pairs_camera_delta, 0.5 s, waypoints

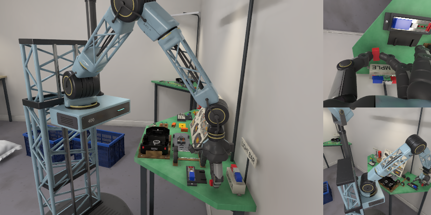R 207 278 851, 6 95 32, 2 -32 95, 14, tips 0 -22 175, 30 108 170, 0 15 178, -30 105 171. Camera 545, 2 -96 -28

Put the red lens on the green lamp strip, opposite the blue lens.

position x=+0 y=-8 z=-3 rotation rx=+0.1 ry=+0.0 rz=+0.0 grip=-14 thumb thumb_x=+0 thumb_y=+18 thumb_z=-8 index index_x=+0 index_y=-8 index_z=+4 middle middle_x=+0 middle_y=-27 middle_z=-14 ring ring_x=+0 ring_y=-7 ring_z=+4
